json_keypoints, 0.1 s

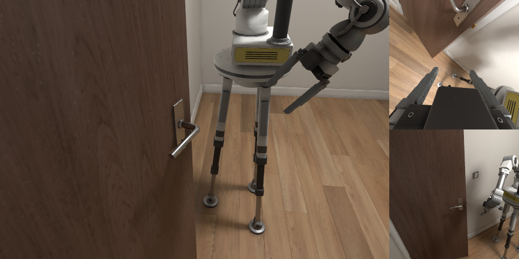R -45 534 1068, 58 -11 -81, 46 -77 43, 80. Camera 70 1165 1386, 14 -81 -57, -99 -15 -3
{"arm": {"points": [-114.7, 547.0, 1165.3, -68.4, 572.5, 1046.5, -22.4, 495.0, 1089.9]}}

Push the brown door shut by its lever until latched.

{"arm": {"points": [-99.9, 562.3, 1149.3, -43.7, 587.6, 1034.9, 5.9, 518.7, 1087.7]}}
